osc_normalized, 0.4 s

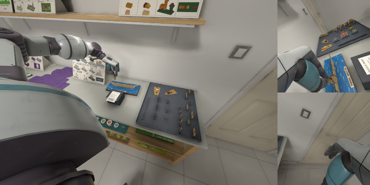R 648 -246 496, 0 0 -100, 100 0 0, 119, tips 21 -14 152, 30 130 154, 6 130 155. L 511 744 166, 6 -8 -99, -72 69 -10, 0, tips 21 -46 153, 25 -65 155, 8 -55 81. Base. Head 48 44. Camera 175 61 639, 49 53 -69, 74 -68 0

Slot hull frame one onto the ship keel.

[0.000, 0.000, 0.000, 0.000, 0.000, 0.000, -1.00, 0.000, 0.000, 0.000, 0.000, 0.000, 0.000, 0.000, 0.000, 0.000, -0.015, 0.202, -0.241, 0.000, 0.000, 0.000, 1.00, 0.000, 0.000, 0.000, 0.000, 0.000, 0.000, 0.000, 0.000, 0.000, 0.000, 0.000, 0.000, 0.000, 0.000]
